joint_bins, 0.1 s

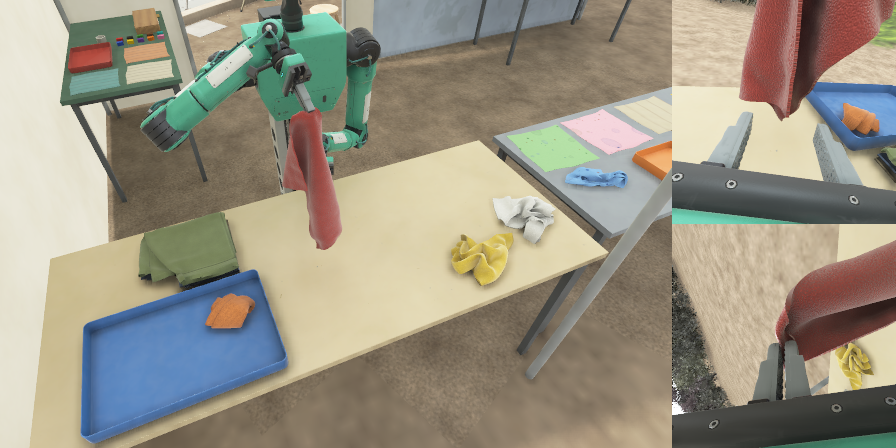R joints 93 35 -56 124 58 -102 155, 558 -108 1338, 80 16 -58, -57 -10 -82, 4. L joints -7 1 -50 125 -47 -46 36, 454 -68 983, 94 -31 -15, -31 -95 1, 60. Torso joints 690. Base. Camera 1454 -362 1870, -66 23 -72, 35 94 -2

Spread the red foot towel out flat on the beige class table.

128 128 128 128 128 128 128 0 128 128 128 128 128 128 128 139 128 128 128 128
